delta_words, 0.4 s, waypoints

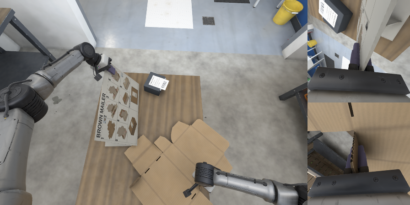R 250 787 -104, 27 92 -28, -65 39 65, 2. L -230 648 452, 50 86 1, -86 50 -1, 3. Base. Head 3 68. Camera 1669, 0 93 38, 100 0 0

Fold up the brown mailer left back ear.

R left 5 down 2 away 3 tipaway 0 close 2 L down 18 near 5 cw 1 tipright 1 close 3 B500500500
